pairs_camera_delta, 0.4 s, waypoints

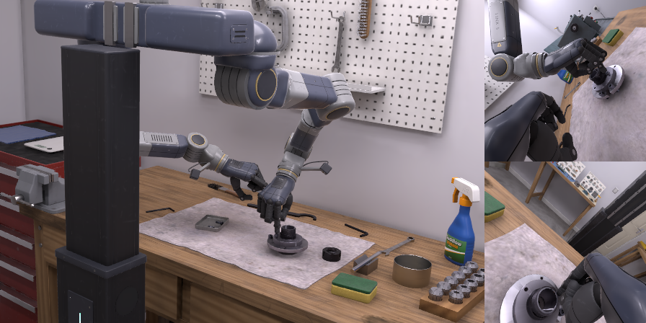R 93 180 1696, -9 98 20, -52 13 -84, 0, tips 21 44 81, 17 48 125, 6 44 75, -10 40 66, -22 39 60. L 43 109 1835, 45 82 35, -83 24 51, 9, tips 18 -30 106, 18 -64 108, 6 -44 74, -10 -40 66, -21 -39 60. Base. Camera 677, 4 -97 -26

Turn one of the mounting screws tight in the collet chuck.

R: position x=-3 y=+12 z=+3 rotation rx=-0.7 ry=+10.7 rz=+2.3 thumb thumb_x=+0 thumb_y=+0 thumb_z=+0 index index_x=+0 index_y=+0 index_z=+0 middle middle_x=+0 middle_y=+0 middle_z=+0 ring ring_x=+0 ring_y=+0 ring_z=+0 little little_x=+0 little_y=+0 little_z=+0 | L: position x=-1 y=+0 z=+0 grip=-1 thumb thumb_x=+0 thumb_y=-1 thumb_z=+0 index index_x=+0 index_y=+0 index_z=+0 middle middle_x=+0 middle_y=+1 middle_z=-1 ring ring_x=+0 ring_y=+0 ring_z=-1 little little_x=+0 little_y=+0 little_z=+0 | base forward=+0 left=+0 turn_left=+0.0
